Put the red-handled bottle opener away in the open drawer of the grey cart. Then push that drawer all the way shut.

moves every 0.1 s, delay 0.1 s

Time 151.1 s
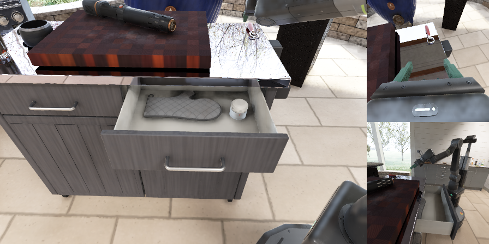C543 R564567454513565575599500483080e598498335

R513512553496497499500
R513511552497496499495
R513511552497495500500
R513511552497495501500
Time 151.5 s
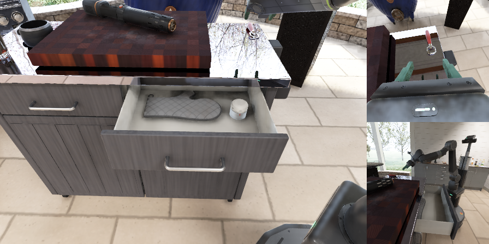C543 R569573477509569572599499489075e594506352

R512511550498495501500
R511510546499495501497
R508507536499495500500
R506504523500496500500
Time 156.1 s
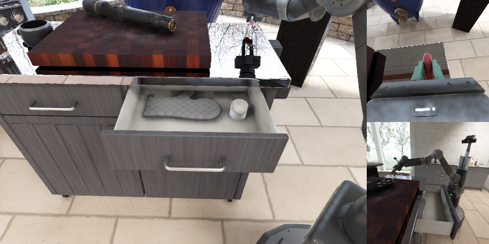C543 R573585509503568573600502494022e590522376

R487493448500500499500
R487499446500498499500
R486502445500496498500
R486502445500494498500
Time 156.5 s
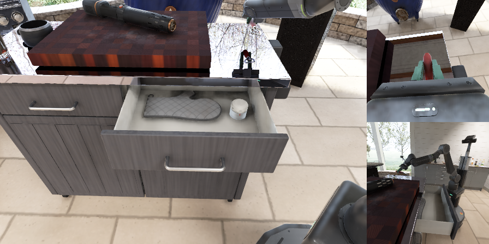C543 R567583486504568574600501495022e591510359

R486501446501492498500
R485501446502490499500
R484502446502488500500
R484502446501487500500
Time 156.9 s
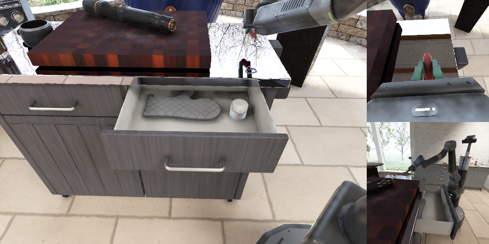C543 R561583463496566575600498507022e596501343

R484502446501485500500
R484502445502483500500
R483502445501481501500
R482503445500480501500
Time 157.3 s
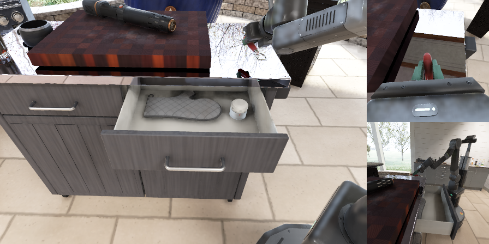C543 R554584440479564574596497529022e603496329

R479503446500479501500
R474504447500478501500
R467505450499477501500
R462506454498475501500
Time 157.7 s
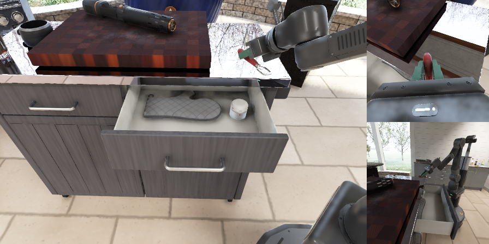C543 R545585417457564564582498557022e609494319

R456506459498474500500
R453506464498474499500
R449506470499475499500
R447506475499475499500
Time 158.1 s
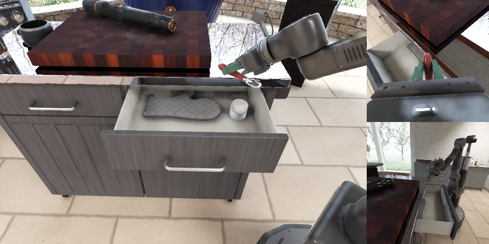C543 R526588400438565543557499582022e607494321

R445506479500476500500
R445507482501477500500
R446512484501478499500
R449518486500478498500
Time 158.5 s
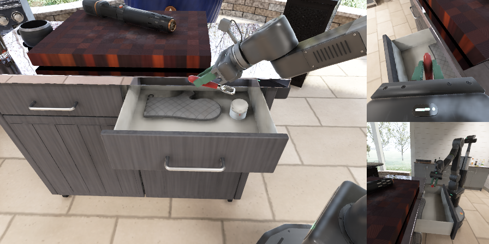C543 R503592391428567520526499596022e595498331

R452525488500479498500
R456531491500481498500
R463534493499484498500
R470533496499487499500
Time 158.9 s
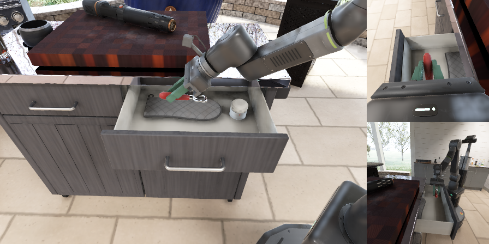C543 R484604385428570499497499600022e579507343

R479525498500491499500
R488515499500495500500
R495506500500498500500
R499501501500499500500
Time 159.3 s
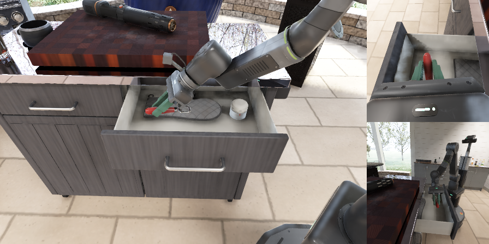C543 R476614384430571490486500599022e572512349

hold
hold
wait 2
R501500500
R501500501
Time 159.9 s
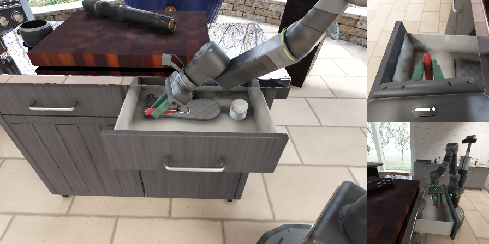C543 R476614385430571490485500599022e571513349

hold
R501499500
hold
hold
R499507499
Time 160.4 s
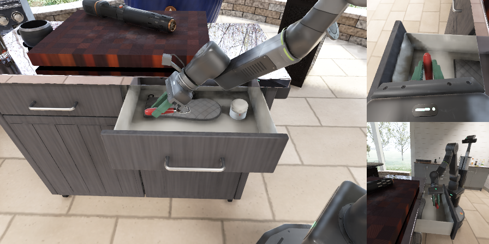C543 R476614385430571490485500599022e571513349

R497516498
R494527498499500500500
R492534497
R491540497500499500500
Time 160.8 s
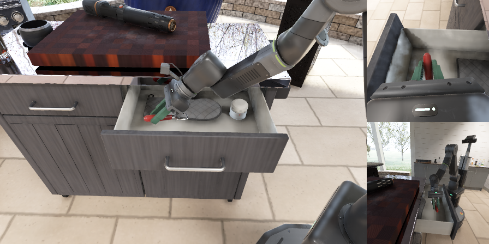C543 R474625384430571489485501599022e565518353

R492539497
R494533498501500500500
R496525498
R498517499
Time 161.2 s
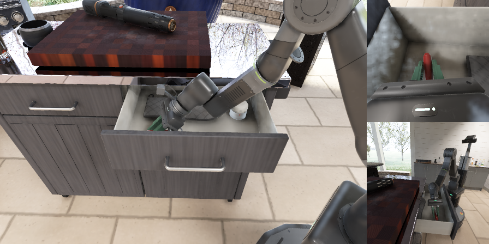C543 R470639383430571489485500599022e556526356

R499511500501500499524
R500505500
R501501499500500500500
R501500499
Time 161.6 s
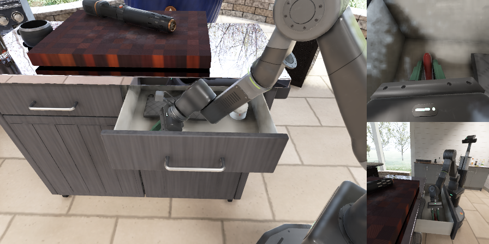C543 R470642383431572489484500599046e554528356

hold
hold
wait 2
R502490500500502500500
R504478501501505500497
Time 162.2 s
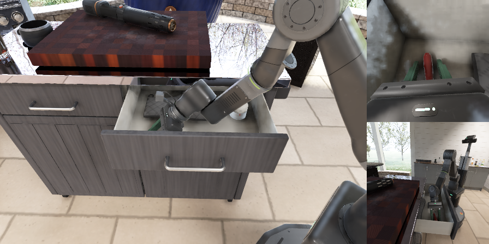C543 R470642383431572489485500599046e555528356

R507463501502510501500
R508453500502514501500
R508447496501517501495
R508446493500519501488
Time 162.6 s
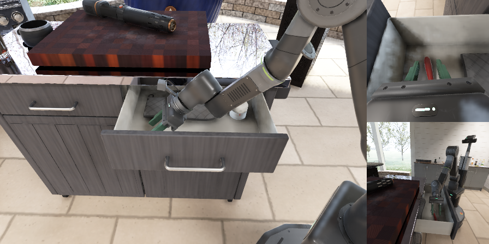C543 R473626384430571502501498600039e564515345

R511449487499522502500
R515453482498524502492
R520462473497524502500
R526472466496522502492
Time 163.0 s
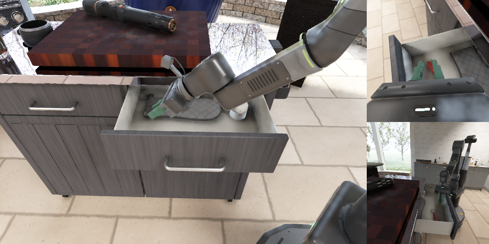C543 R478605378432569524534501594023e578502328

R530485460496520501500
R533494458496518500494
R533501457497515500500
R533504457497514500492
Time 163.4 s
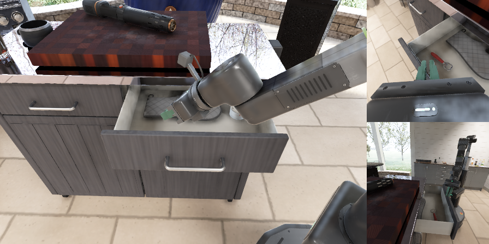C543 R491599361440570538559507581008e590496315

R532511459498514500500
R529520462499515499500
R521535475500517496500
R513547489502519494500
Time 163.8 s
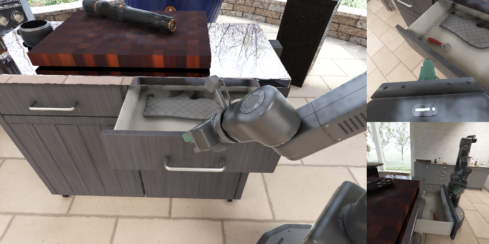C543 R504605344450571549575508566000e590496309

R508548504504519494500
R505538514504516495500
R503522518502511498500
R502508515501507500500
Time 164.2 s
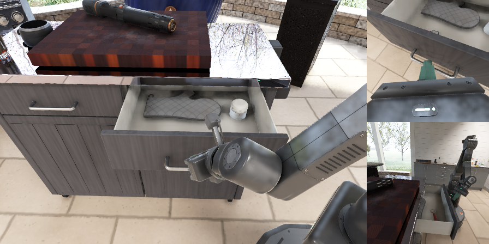C543 R506623347469571563589499545000e570504308

R502501509
hold
R501499500
R501499500
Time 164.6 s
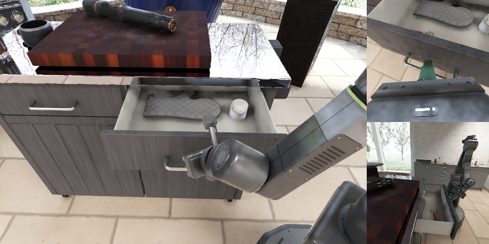C543 R507624350472571565591499541000e569504309

R501499501
R501500506500501500500
R501500512500502500500
R501500519500503500500
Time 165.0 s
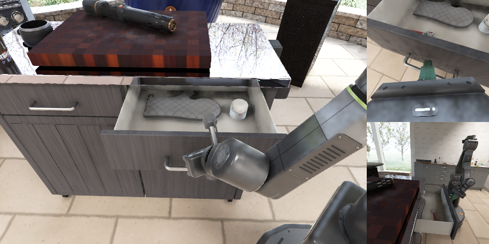C543 R507624351472571565592499540000e569504310

R502499526500504500500
R502499537500505499500
R503499545500506500500
R503499549500507500500
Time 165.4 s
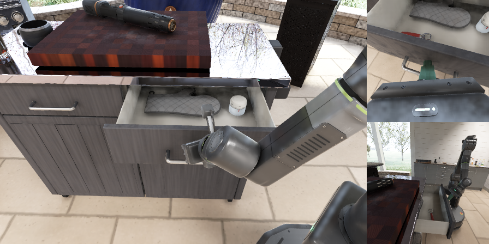C543 R507624363477571566594498534000e568505317

R503499549501507500500
R503499549501506500500
R503499549501506501500
R503499549502506501500
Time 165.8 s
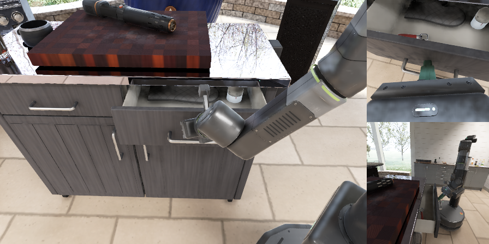C543 R507624384483571568597499526000e566508327

R503499548502505500500
R503499545502504500500
R502499540502503501500
R502499532502503501500
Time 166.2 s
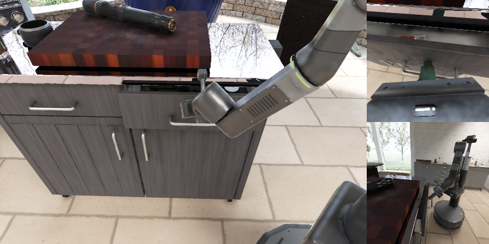C543 R508624403487570570598499520000e564511336

R502499525
R502499518
R502499514501501500500
R501499509
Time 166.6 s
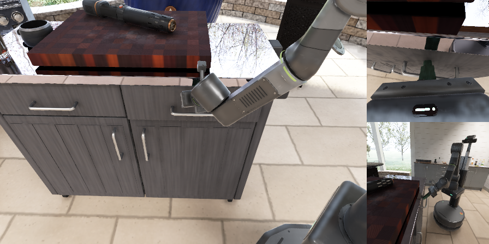C543 R508624413487569571598500518000e564513341

R501499507
R501499505
R501499505500501501500
R501499504
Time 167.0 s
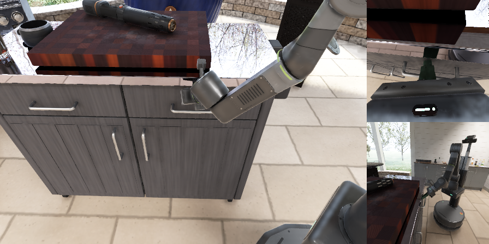C543 R508624415488569572599499517000e563514342

R501499505501501500500
hold
hold
R501497497500499500510
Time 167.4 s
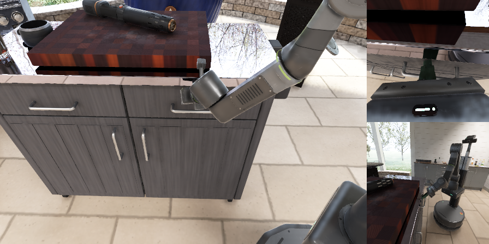C543 R508624415489569572599500516000e563514342

R500495489500498500521
R499491474500495500500
R498488461500493499540
R499483456500492500537
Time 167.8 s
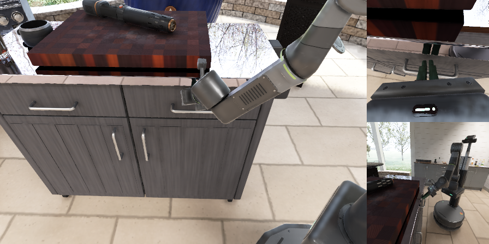C543 R508621409486569571598499520027e566510336

R498480457500492501539
R499481463500493501500
R499484469500494501511
R499489478500496501500
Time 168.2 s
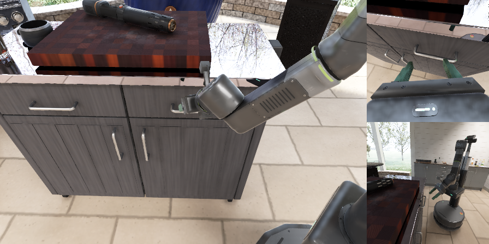C543 R507614392477569569595500531085e574504326

R499492486
R500496494500499500500
hold
R501500500
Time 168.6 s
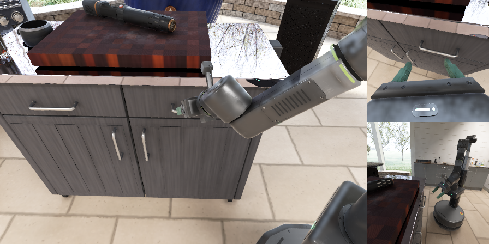C543 R507611386475568569594500534085e576502323

hold
hold
hold
hold
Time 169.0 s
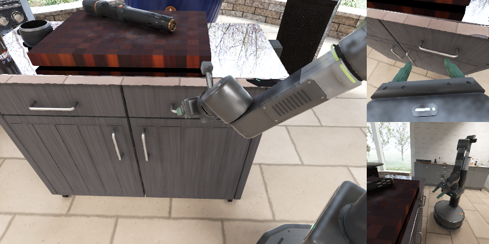C543 R507611386475568569594500534085e576502323

hold
hold
hold
hold
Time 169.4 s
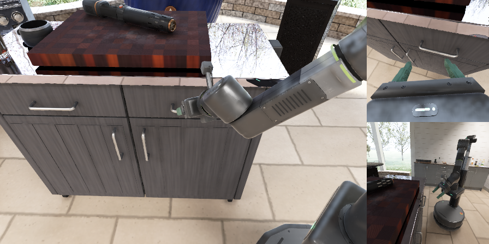C543 R507611386475568569594500534085e576502323

done
